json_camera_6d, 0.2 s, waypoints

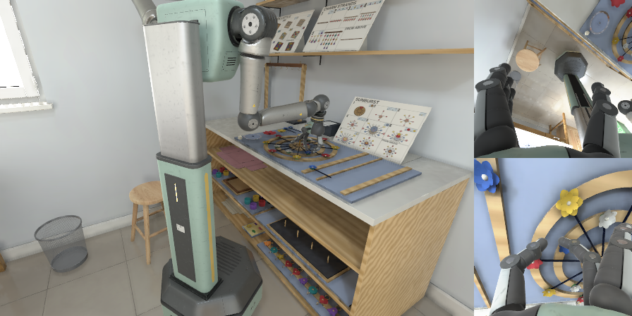R 367 -45 1240, -7 89 45, -66 -38 65, 17, tips 0 -18 145, 23 98 133, 0 16 147, -23 100 132. L -222 -598 1438, 1 92 38, 84 19 -50, 126, tips 0 76 145, 23 -74 147, 0 -74 147, -23 -74 147. Base. Camera 1308, -2 -92 -38
{"right": {"position": [0.367, -0.045, 1.240], "rotation": [-0.752, 0.251, -0.609, -0.655, -0.385, 0.650], "gripper": 0.017, "thumb": [0.000, -0.018, 0.145], "index": [0.023, 0.098, 0.133], "middle": [0.000, 0.016, 0.147], "ring": [-0.023, 0.100, 0.132]}, "left": {"position": [-0.222, -0.598, 1.438], "rotation": [0.535, -0.329, 0.778, 0.845, 0.192, -0.499], "gripper": 0.126, "thumb": [0.000, 0.076, 0.145], "index": [0.023, -0.074, 0.147], "middle": [0.000, -0.074, 0.147], "ring": [-0.023, -0.074, 0.147]}, "base": [0.000, 0.000, 0.000]}

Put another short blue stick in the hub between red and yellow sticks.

{"right": {"position": [0.367, -0.032, 1.209], "rotation": [-0.941, 0.135, -0.309, -0.336, -0.455, 0.825], "gripper": 0.017, "thumb": [0.000, -0.018, 0.145], "index": [0.023, 0.101, 0.130], "middle": [0.000, 0.016, 0.147], "ring": [-0.023, 0.104, 0.128]}, "left": {"position": [-0.222, -0.598, 1.438], "rotation": [0.535, -0.328, 0.779, 0.845, 0.193, -0.499], "gripper": 0.126, "thumb": [0.000, 0.076, 0.145], "index": [0.023, -0.074, 0.147], "middle": [0.000, -0.074, 0.147], "ring": [-0.023, -0.074, 0.147]}, "base": [0.000, 0.000, 0.000]}
